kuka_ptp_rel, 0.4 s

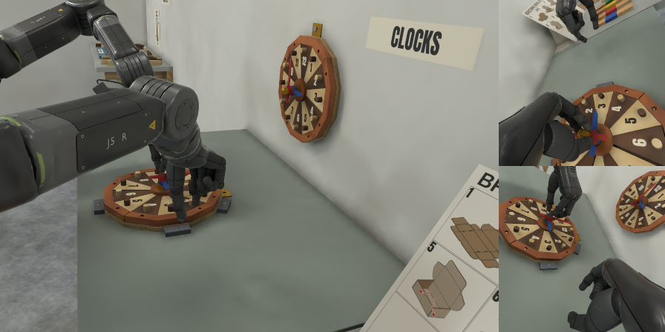R joints 132 75 -121 120 107 -54 -10, 414 -259 125, 0 0 -100, 64 77 0, 23, tips 15 20 125, 15 73 125, 7 43 74, -10 40 66, -21 39 60. L joints 122 30 -118 117 88 -34 30, 416 1 90, 0 0 -100, -50 86 0, 7, tips 16 -35 125, 24 -54 125, 6 -58 125, -10 -41 61, -21 -40 55. Torso joints 246. Base. Camera 273 -843 455, 36 85 -39, 93 -37 5

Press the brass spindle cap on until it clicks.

R: PTP_REL {A1 -0.01, A2 0.04, A3 0.00, A4 -0.03, A5 0.03, A6 -0.01, A7 -0.07}
R: GRIP(22.8)
L: PTP_REL {A1 1.08, A2 -0.28, A3 -0.45, A4 -0.07, A5 1.28, A6 0.34, A7 -0.47}
L: GRIP(0.0)
L: SET_thumb({thumb_x -0.4, thumb_y 0.4, thumb_z -0.3})
L: SET_index({index_x 0.3, index_y -1.0, index_z 0.2})
L: SET_middle({middle_x 0.3, middle_y -1.3, middle_z -0.4})
L: SET_ring({ring_x 0.1, ring_y -0.4, ring_z -2.6})
L: SET_little({little_x -0.3, little_y -0.9, little_z -1.9})
